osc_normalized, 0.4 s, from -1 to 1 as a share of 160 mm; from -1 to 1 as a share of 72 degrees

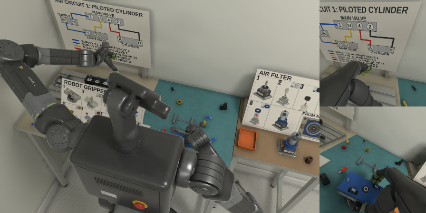R 342 -113 75, 0 23 -97, 100 0 1, 54, tips 15 13 124, 25 81 126, 7 82 125, -10 43 56, -22 41 51. L 531 302 271, 29 -51 -81, -86 -50 0, 96, tips 15 12 123, 21 -106 124, 4 -106 125, -13 -107 122, -28 -104 102. Base. Camera -355 -198 1159, 61 19 -77, 30 -95 0

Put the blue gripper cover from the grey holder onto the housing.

[0.005, -0.002, -0.034, 0.000, 0.000, 0.000, 0.20, 0.000, 0.000, 0.000, 0.000, 0.000, 0.000, 0.000, 0.000, 0.000, 0.000, 0.000, 0.000, 0.000, 0.000, 0.000, 0.000, 0.000, 0.000, 0.000, 0.000, 0.000, -1.00, 0.000, 0.000, 0.000, 0.000, 0.000, 0.000, 0.000, 0.000, 0.000, 0.000, 0.000, 0.000, 0.000, 0.000, 0.000, 0.000, 0.000, 0.000]
